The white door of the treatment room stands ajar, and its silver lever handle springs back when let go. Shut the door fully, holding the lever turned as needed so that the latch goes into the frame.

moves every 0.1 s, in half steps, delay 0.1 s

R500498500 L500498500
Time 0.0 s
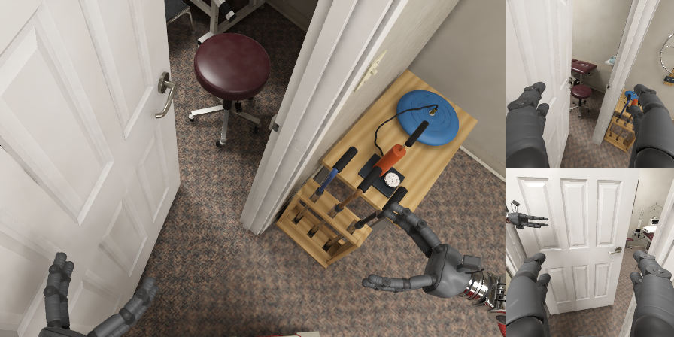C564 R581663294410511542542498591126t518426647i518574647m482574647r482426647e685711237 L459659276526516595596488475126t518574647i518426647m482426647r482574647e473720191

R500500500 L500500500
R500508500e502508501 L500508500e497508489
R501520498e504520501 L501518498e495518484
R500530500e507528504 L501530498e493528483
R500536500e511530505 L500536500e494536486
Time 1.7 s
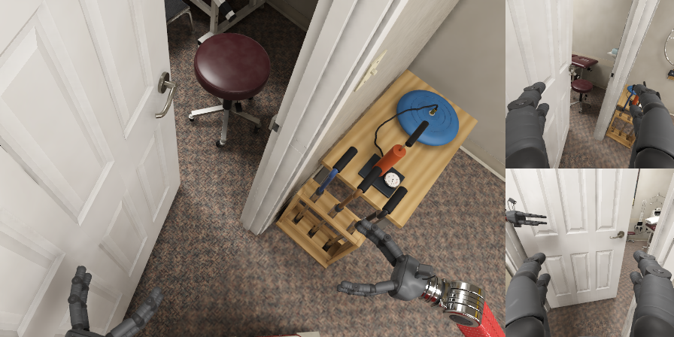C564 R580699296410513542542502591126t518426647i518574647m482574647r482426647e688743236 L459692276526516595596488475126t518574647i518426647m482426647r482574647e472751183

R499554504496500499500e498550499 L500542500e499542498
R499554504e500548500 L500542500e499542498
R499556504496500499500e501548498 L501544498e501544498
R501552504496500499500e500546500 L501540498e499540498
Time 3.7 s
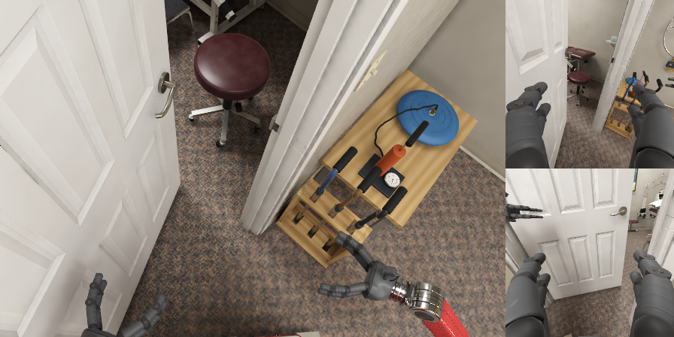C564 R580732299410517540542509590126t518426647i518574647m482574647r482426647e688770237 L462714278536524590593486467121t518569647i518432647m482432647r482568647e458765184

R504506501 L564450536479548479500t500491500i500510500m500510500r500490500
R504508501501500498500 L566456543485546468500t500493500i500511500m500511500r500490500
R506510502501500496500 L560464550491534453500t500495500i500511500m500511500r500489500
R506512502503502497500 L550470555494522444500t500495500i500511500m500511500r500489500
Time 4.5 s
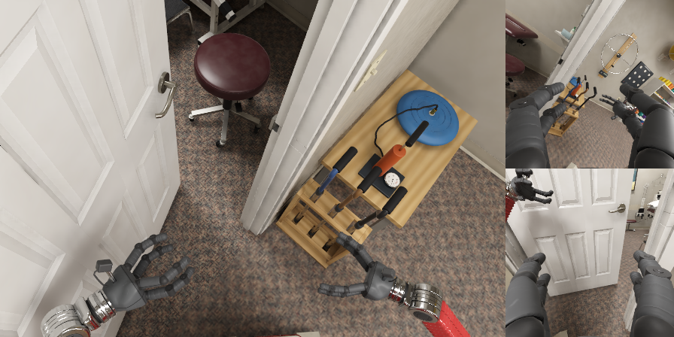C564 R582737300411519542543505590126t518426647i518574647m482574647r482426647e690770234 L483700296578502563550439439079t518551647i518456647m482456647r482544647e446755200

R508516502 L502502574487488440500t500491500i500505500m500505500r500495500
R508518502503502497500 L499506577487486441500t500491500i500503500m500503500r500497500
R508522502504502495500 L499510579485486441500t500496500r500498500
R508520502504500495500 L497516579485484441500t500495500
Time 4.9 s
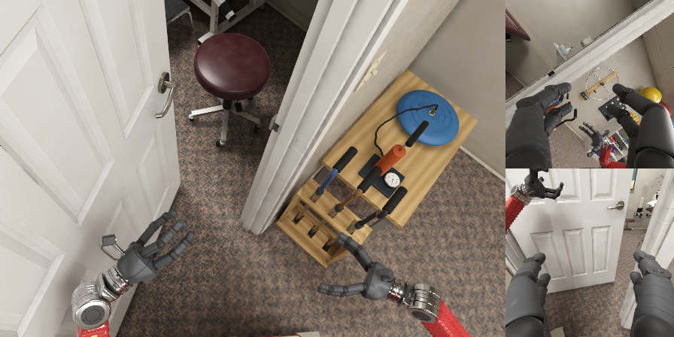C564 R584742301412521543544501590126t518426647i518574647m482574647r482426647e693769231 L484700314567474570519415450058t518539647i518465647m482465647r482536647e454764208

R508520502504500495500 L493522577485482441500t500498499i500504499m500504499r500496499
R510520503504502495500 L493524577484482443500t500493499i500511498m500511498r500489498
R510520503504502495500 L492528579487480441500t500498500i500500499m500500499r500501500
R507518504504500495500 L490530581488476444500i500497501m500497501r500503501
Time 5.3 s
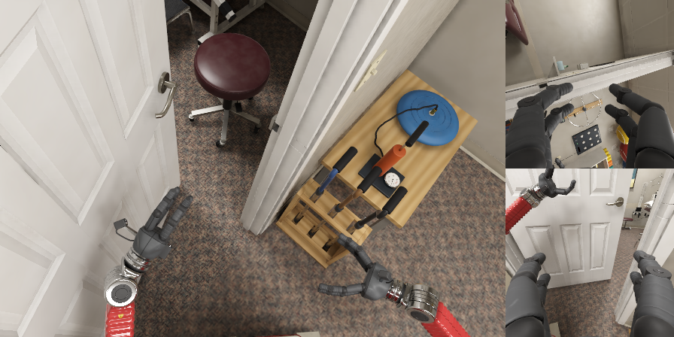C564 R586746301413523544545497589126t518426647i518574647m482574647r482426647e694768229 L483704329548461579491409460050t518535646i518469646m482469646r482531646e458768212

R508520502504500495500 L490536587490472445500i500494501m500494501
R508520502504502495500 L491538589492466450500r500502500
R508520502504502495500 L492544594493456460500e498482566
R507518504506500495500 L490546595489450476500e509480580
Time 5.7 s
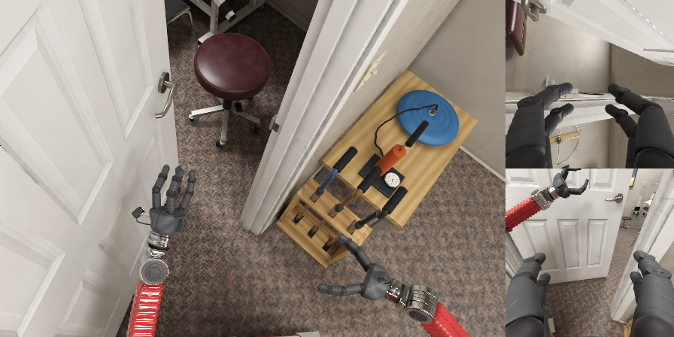C564 R587751302415525546546493589126t518426647i518574647m482574647r482426647e696767226 L480712350511454588462416461052t518534647i518466647m482466647r482534647e462768225

R507518504 L493550598478446489500e517476593
R508516502503502497500 L495546597468446501500e528472601
R506514500503502497500 L497542591460450509500
R504512501503500497500 L498536587457456512500
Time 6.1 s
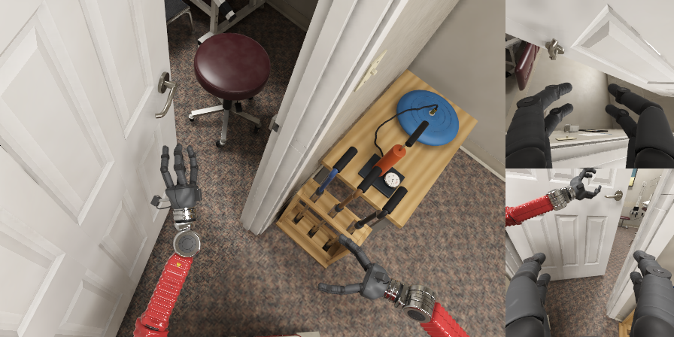C564 R589755303416526547546490588126t518426647i518574647m482574647r482426647e697767225 L478721368479466592469414461053t518534647i518466647m482466647r482534647e466765239

R504512501503500497500 L502528582450460512500
R503510503 L504520575449464509500
R504508501502500499500 L503512564449468503500
R504506501502500499500 L505508552454472499500
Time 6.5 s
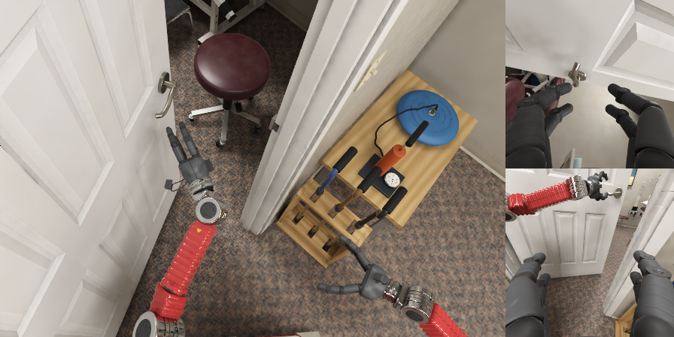C564 R590758304416527548546487588126t518426647i518574647m482574647r482426647e698766224 L477729385454493589485402484053t518534647i518466647m482466647r482534647e475756260

L506502535464480493500
R501500498501500498500 L504500520475486492500
L500498508487492494500
hold
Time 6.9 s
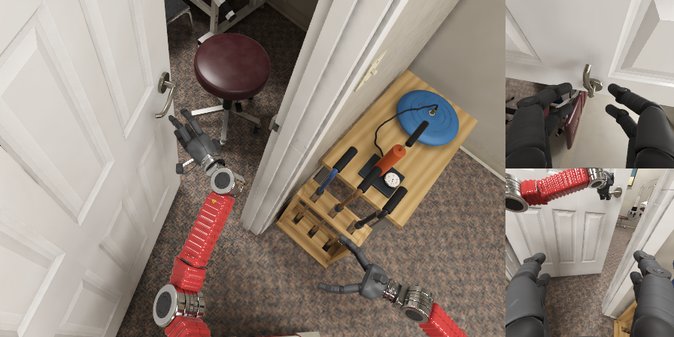C564 R590759304417527548546486588126t518426647i518574647m482574647r482426647e698766223 L477732393441517579483402508053t518534647i518466647m482466647r482534647e486747273

L501496498
hold
hold
hold
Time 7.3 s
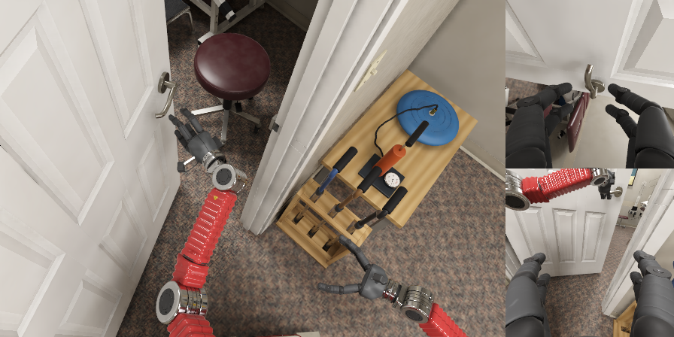C564 R590759304417528548546485588126t518426647i518574647m482574647r482426647e698766224 L477732394440519578481402510053t518534647i518466647m482466647r482534647e487746274

R501496498 L501494498
R501494498 L501492498
hold
hold
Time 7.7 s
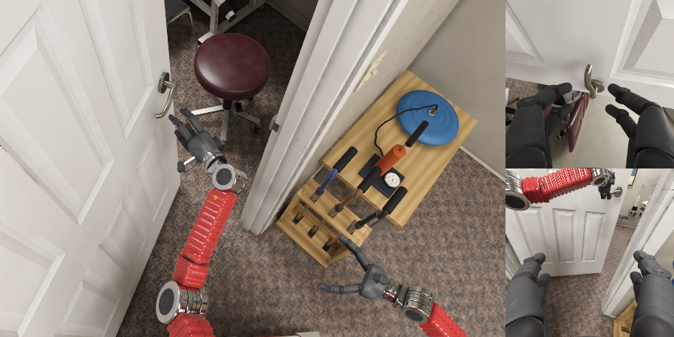C564 R590759304417528548545485588126t518426647i518574647m482574647r482426647e698766224 L477732394440519578481402509053t518534647i518466647m482466647r482534647e487746274

hold
L488500511t500496500i500503500m500503500r500497500
L477504528t500495500i500505500m500505500r500495500
R499498498 L463508547498500499500t500495500
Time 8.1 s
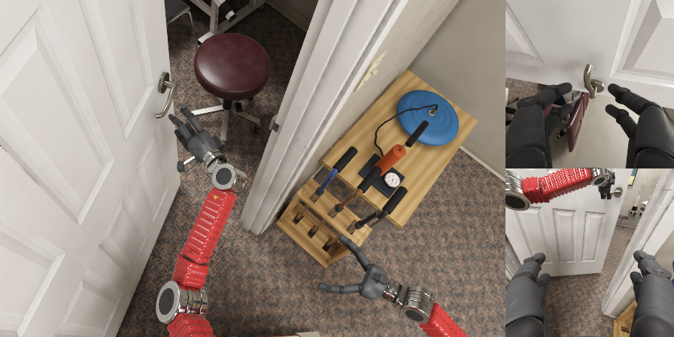C564 R590759304417528548546485588126t518426647i518574647m482574647r482426647e698766224 L476732395440519578481402509052t518533647i518466647m482466647r482534647e487746274

L458510556t500495500i500505500m500505500r500495500
L458508554t500495500i500505500m500505500r500495500
L465510546t500495500i500505500m500505500r500495500
L472506535t500495500i500505500m500505500r500495500
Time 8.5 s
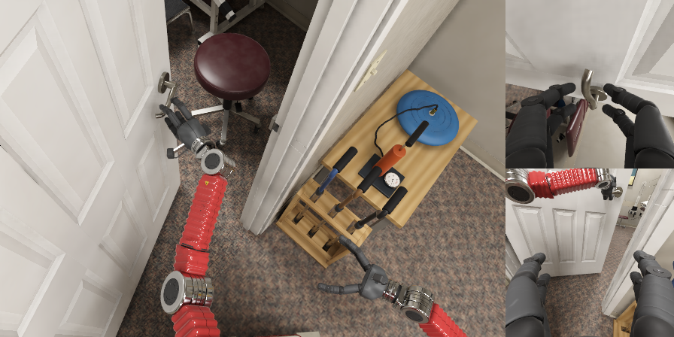C564 R590759304417528548546485588126t518426647i518574647m482574647r482426647e698766224 L467735407440520578481402510037t518526647i518473647m482473647r482527647e492736281

L478504525t500495500i500505500m500505500r500495500
L484500518t500495500i500505500m500505500r500495500
L490500512t500495500i500505500m500505500r500495500
L494498506t500495500i500505500m500505500r500495500
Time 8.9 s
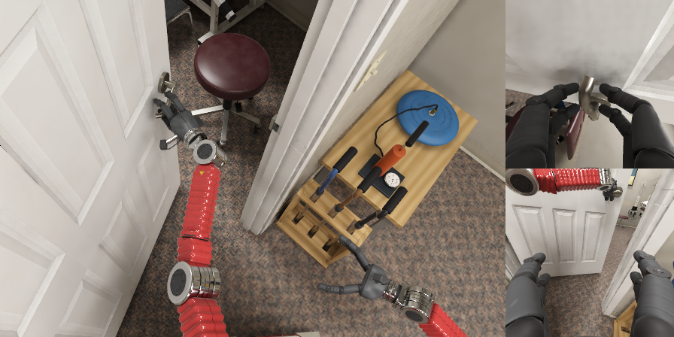C564 R590759304417528548546485588126t518426647i518574647m482574647r482426647e698766224 L463736412440520578481402510027t518520647i518478647m482478647r482522647e494731284

L497498503t500495500i500505500m500505500r500495500
L498498501t500495500i500505500m500505500r500495500
L498502499t500495500i500505500m500505500r500499500
Lt500496500i500505500m500505500
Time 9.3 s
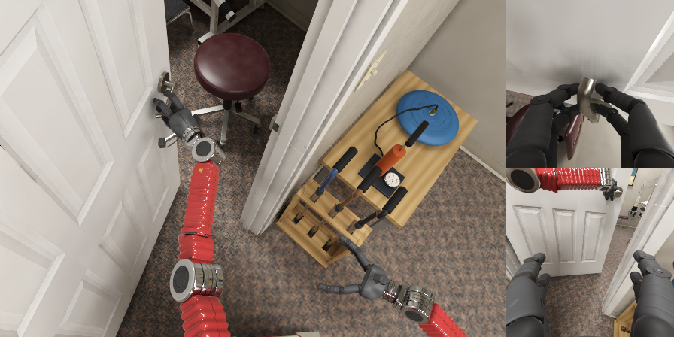C564 R590759304417528548546485588126t518426647i518574647m482574647r482426647e698766224 L463736413440519578481402510013t518513647i518484647m482484647r482517647e495729285

L501506498i500505500m500505500r500500499
L510508495506500500500t500494497i500509496m500509496r500487495
L523514492513500500500t500491495i500513493m500514493r500481493
L540520487519502500500t500491495i500512493r500479492
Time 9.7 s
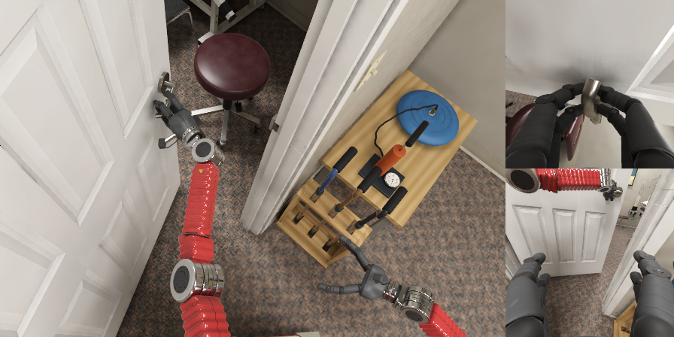C564 R590759304417528548546485588126t518426647i518574647m482574647r482426647e698766224 L463738413440517578481402507000t518508645i518492645m482491645r482520647e495731284

L558526482521504498500t500493497i500510495m500510495r500478491
L575530475522504496500t500492497i500511495m500510496r500478491
L587532470522504496500t500491496i500513494m500509496r500477490
L594532466525506495500t501489494i500516492m500510495r500475489
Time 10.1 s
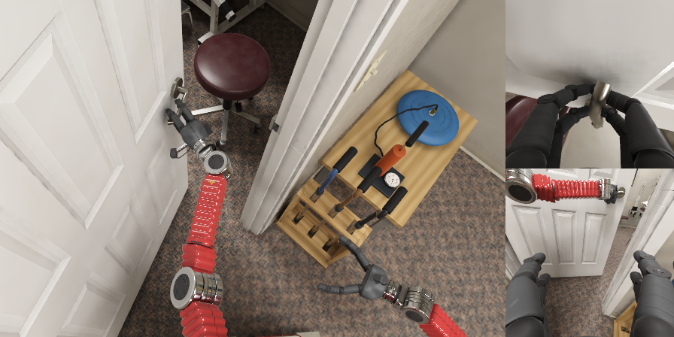C564 R590759304417528548545485588126t518426647i518574647m482574647r482426647e698766224 L475741409442507581478403493000t518506644i518494643m482498642r482516646e496742280

L599530463523506494500
L600528460521504494500t501490495i500515492m500506497r500477489
L598528459519504493500t501491496i500514493m500508495r500478490
L599528457519504493500
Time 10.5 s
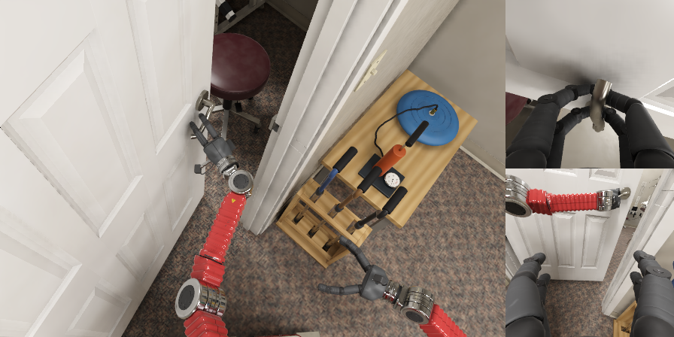C564 R590759303417528548545485588126t518426647i518574647m482574647r482426647e698766224 L493744400444497583473406478000t518506643i518495643m482501641r482513645e500753274

L598528455516504495500t501489495i500515492m500509495r500477489
L598528453514504494500t501487494i500516491m500510494r500476488
L599528449512504493500t501486494i500517491m500511494r500475488
L593526449511504493500
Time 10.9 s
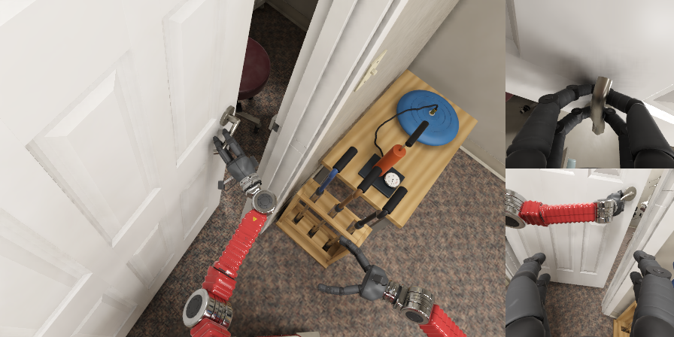C564 R590759303417528548545485588126t518426647i518574647m482574647r482426647e698766224 L511745389446490584466412468000t518507643i518496642m482502640r482512645e505762268

L586526453509504492500i500516491
L577526459506506495500m500511493r500475487
L567524464505506497500t501484493
L557520471504506499500r500476488
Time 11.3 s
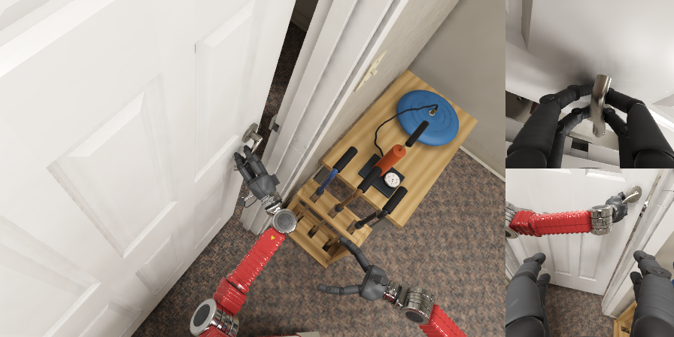C564 R590759303417528548545485588126t518426647i518574647m482574647r482426647e698766224 L525746379449488585460415465000t518508644i518498642m482502640r482512645e508767264

L549520477502506501500m500510494
L541518481500504500500
L536518486499504502500r500475487
L530518492
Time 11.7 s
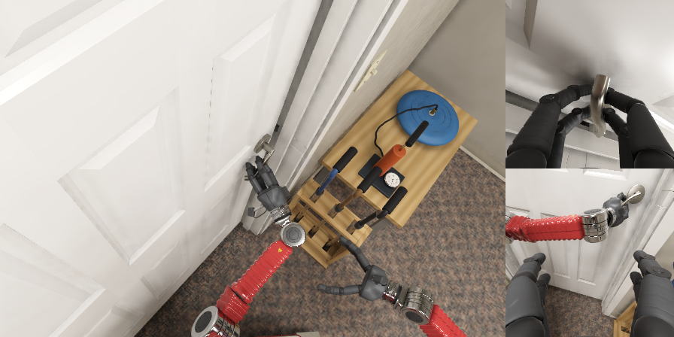C564 R590759303417528548545485588126t518426647i518574647m482574647r482426647e698766224 L533746372453487587457417464000t518508644i518498642m482502640r482512645e510771259

L525518495499502502500
L523518499
L523518499
L521516498499500502500
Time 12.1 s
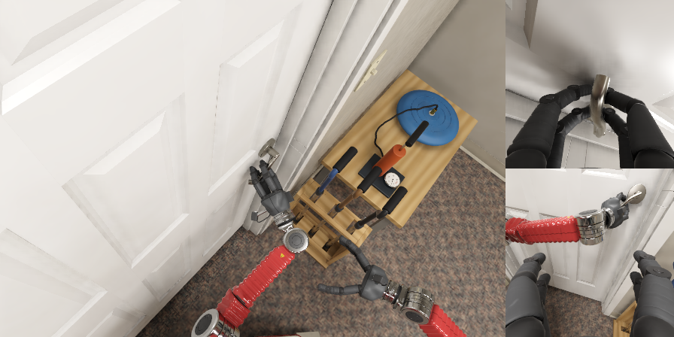C564 R590759303417528548545485588126t518426647i518574647m482574647r482426647e698766224 L535747370454487588457417465000t518508644i518498642m482502640r482512645e510771258

hold
Lt500484493r500476488
L521516500
Lt500488495i500511494m500507496r500481492
L514512496494500506500t500496499i500504498m500503499r500493498
